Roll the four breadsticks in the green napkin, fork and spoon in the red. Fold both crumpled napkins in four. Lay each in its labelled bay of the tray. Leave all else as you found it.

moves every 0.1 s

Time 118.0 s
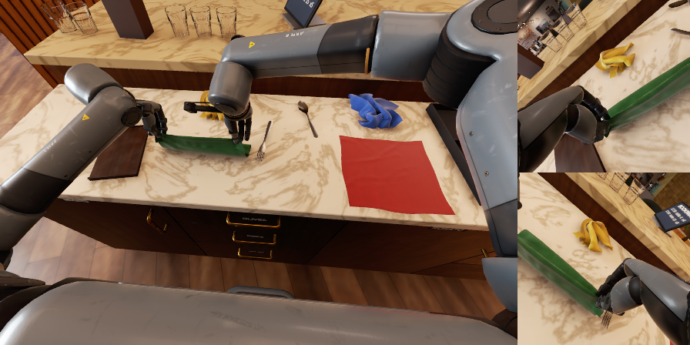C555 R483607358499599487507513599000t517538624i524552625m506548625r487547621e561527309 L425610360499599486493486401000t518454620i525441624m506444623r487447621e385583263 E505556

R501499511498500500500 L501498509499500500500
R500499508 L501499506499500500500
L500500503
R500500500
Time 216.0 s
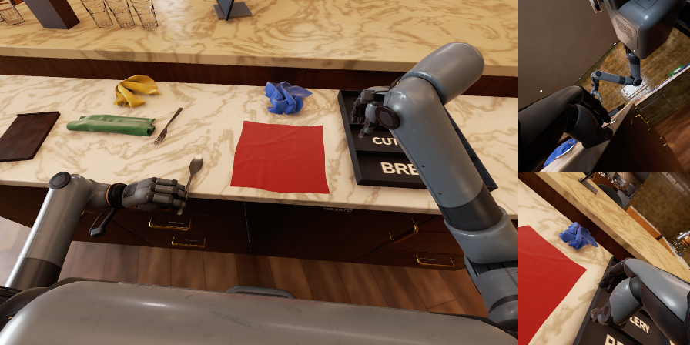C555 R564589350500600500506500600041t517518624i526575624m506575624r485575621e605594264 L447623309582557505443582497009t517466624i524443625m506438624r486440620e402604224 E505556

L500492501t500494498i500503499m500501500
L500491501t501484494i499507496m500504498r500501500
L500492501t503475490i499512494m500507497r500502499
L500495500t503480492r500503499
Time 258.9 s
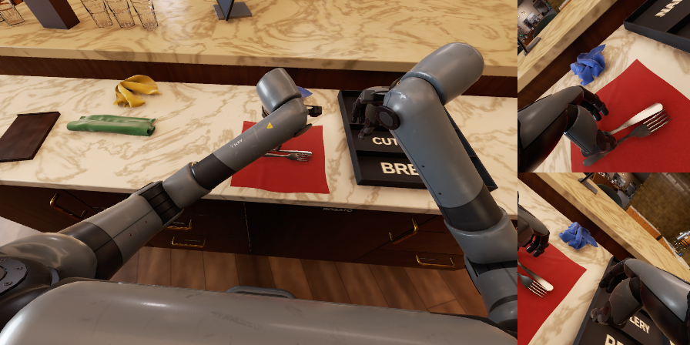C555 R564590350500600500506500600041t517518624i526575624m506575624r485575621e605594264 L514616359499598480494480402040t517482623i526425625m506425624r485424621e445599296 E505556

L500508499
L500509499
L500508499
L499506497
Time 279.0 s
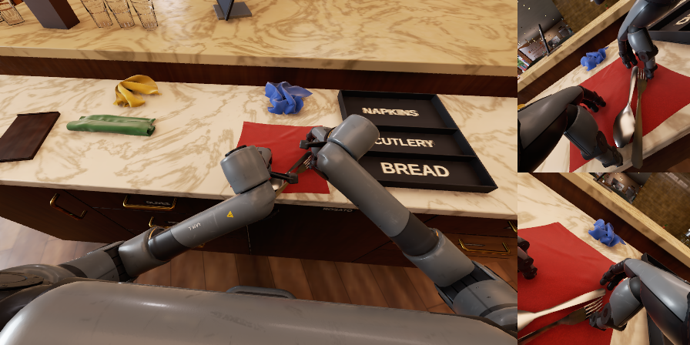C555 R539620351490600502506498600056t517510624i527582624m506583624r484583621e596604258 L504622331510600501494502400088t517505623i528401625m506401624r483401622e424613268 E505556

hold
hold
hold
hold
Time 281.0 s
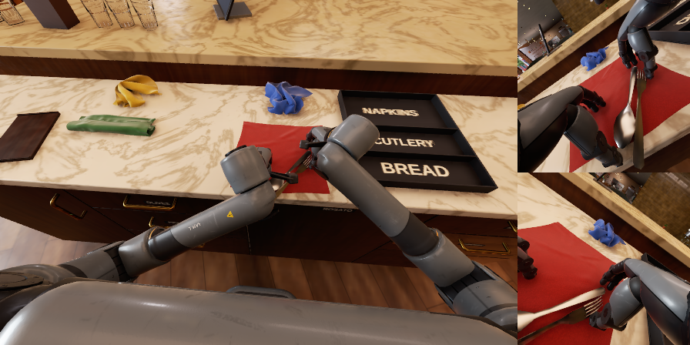C555 R539620351490600502506498600056t517510624i527582624m506583624r484583621e596604258 L504622331510600501494502400088t517505623i528401625m506401624r483401622e424613268 E505556

hold
hold
hold
hold
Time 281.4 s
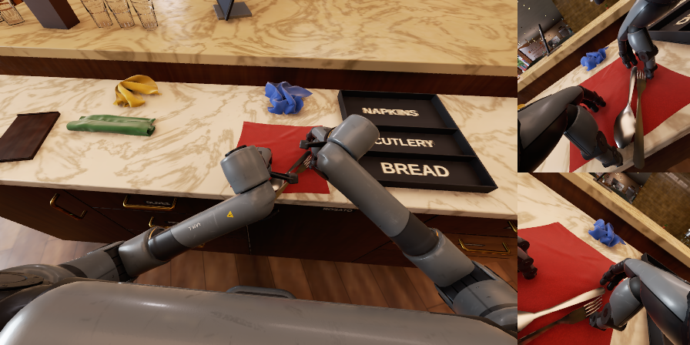C555 R539620351490600502506498600056t517510624i527582624m506583624r484583621e596604258 L504622331510600501494502400088t517505623i528401625m506401624r483401622e424613268 E505556

hold
hold
hold
hold
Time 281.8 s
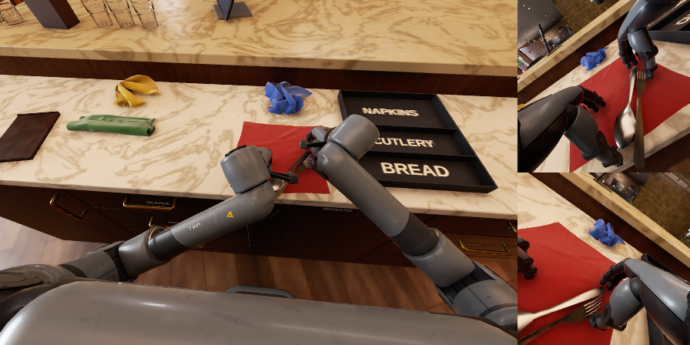C555 R539620351490600502506498600056t517510624i527582624m506583624r484583621e596604258 L504622331510600501494502400088t517505623i528401625m506401624r483401622e424613268 E505556

hold
hold
hold
hold
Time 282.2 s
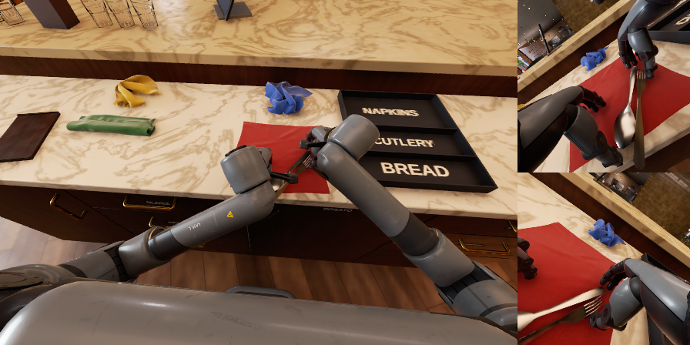C555 R539620351490600502506498600056t517510624i527582624m506583624r484583621e596604258 L504622331510600501494502400088t517505623i528401625m506401624r483401622e424613268 E505556

hold
hold
hold
hold
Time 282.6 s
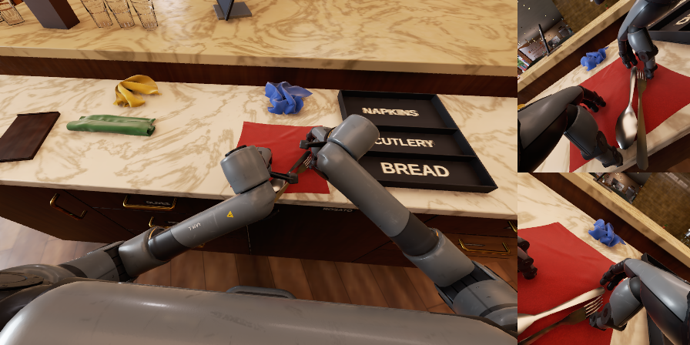C555 R539620351490600502506498600056t517510624i527582624m506583624r484583621e596604258 L504622331510600501494502400088t517505623i528401625m506401624r483401622e424613268 E505556

hold
hold
hold
hold
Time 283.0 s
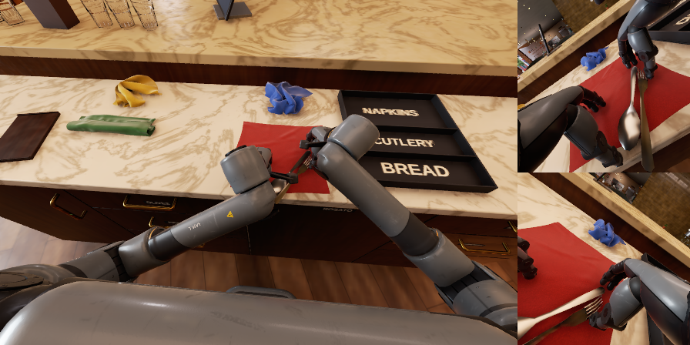C555 R539620351490600502506498600056t517510624i527582624m506583624r484583621e596604258 L504622331510600501494502400088t517505623i528401625m506401624r483401622e424613268 E505556

R500495500t500499500i500502500m500501500r500501500 L499495500t500496500i500502500m500503500r500501500e498498504
R500490499t500495500i501506500m500505500r500505500 L498489501t500490500i499508500m500509500r501506499
R499486498 L496486502t500486500i499512500m500513500r501510499
R497487497 L494486501t500486500i499511500m500513500r501511500
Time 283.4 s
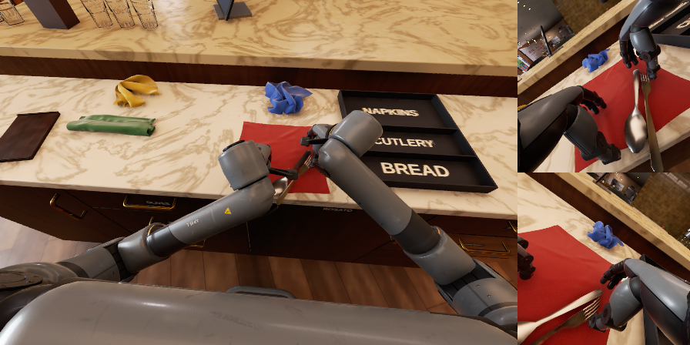C555 R539616350490600502506498600063t516507624i527587624m506587625r484587621e596604260 L503618331510600501494502400071t517496623i528408625m506409624r483407621e424612270 E505556

R495490496500497500500e503496503 L491490502t500486500i499512500m500512500r501512500
R494495495500494500500e505496500 L488494502t500488500i499512500m500512500r501512500
R493498494500490500500e506497498 L485497501t500496500i499511500m500506500r501512500
R492499492500487500500 L483498501t500498500i500505500m500505500r500505500
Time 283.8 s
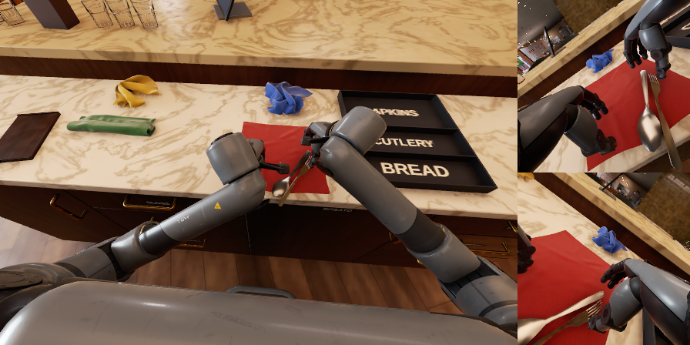C555 R537614348490600502497498600066t516506624i527588624m506588624r484588621e598602260 L498615332510599501494502400042t517482623i526423625m506423624r485421621e422612269 E505556

R490499492500484500500 L482498502t500498500i500503500m500503500r500505500
R490499491500482499500 L482499502
R490499491500481499500 L482499502t500499500i500503500m500500501
R490499492500482500500 L482499502t500493499i500506499m500502500
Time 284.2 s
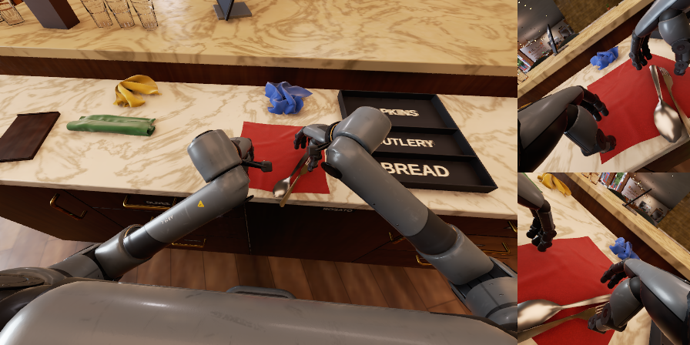C555 R533613344492600500471498596066t516506624i527588624m506588624r484588621e601600260 L490614332510599501494502400038t517481623i526426625m506426624r485426621e416611265 E505556

R490500492500483500500 L483500501t500499500i500501500m500501500
R490500492500483500500 L484500501i500498500
R491500492500483499500 L483500501500500501500
R491501492501482499500 L482500501499500502500
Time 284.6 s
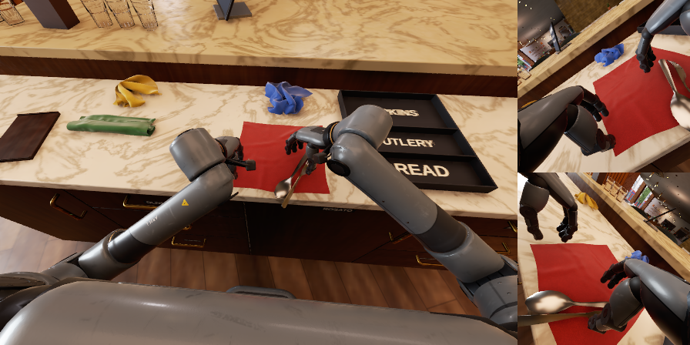C555 R528613341493600498448498585066t516506624i527588624m506588624r484588621e603598260 L483614333510600501494502400036t517479623i526427625m506427624r485426621e412610261 E505556

R490502492501482499500 L483500502499500502500
R491502492501483500500 L484500502499500503500e489494498
R493503493500486500500 L486500501
R494504494500489500500 L489500501499500502500
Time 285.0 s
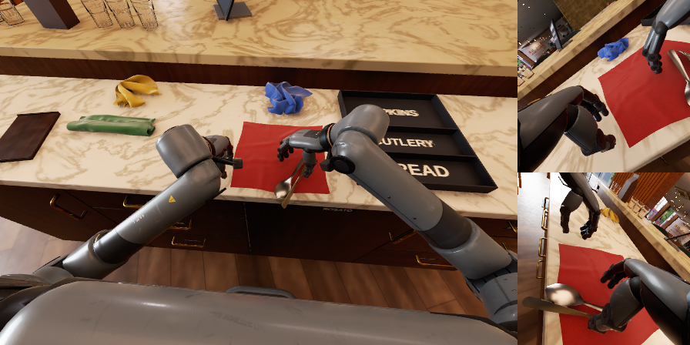C555 R525614337495600498430498571066t516506624i527588624m506588624r484588621e605596261 L476615333506600500494500400036t517480623i526426625m506427624r485426621e407608259 E505556

R496507496500493500500 L492500500
R499509497500497500500 L495500500
R500511498 L497501500
R500511499
